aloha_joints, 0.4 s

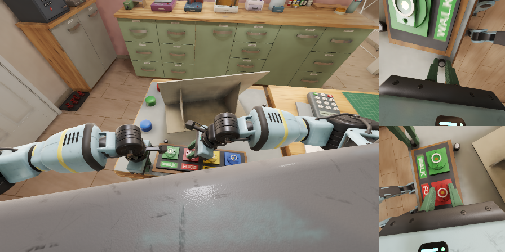R joints 67 42 -84 121 -122 58 3, 356 -55 72, 13 49 -86, 97 -25 0, 32. L joints 72 36 -91 117 -119 84 -23, 337 123 36, 1 -1 -100, -97 26 -1, 17. Torso joints 503. Base. Head -9 54. Camera 105 -12 598, 58 -9 -81, -16 -99 0
[1.264, 0.630, -1.589, 2.038, -2.081, 1.468, -0.395, 0.16, 1.171, 0.730, -1.471, 2.108, -2.136, 1.006, 0.060, 0.29, 0.503, 0.000, 0.000, 0.000, -0.157, 0.944]

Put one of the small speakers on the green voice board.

[1.279, 0.631, -1.576, 2.055, -2.061, 1.486, -0.388, 0.08, 1.187, 0.736, -1.459, 2.127, -2.115, 1.025, 0.067, 0.29, 0.503, 0.000, 0.000, 0.000, -0.157, 0.944]
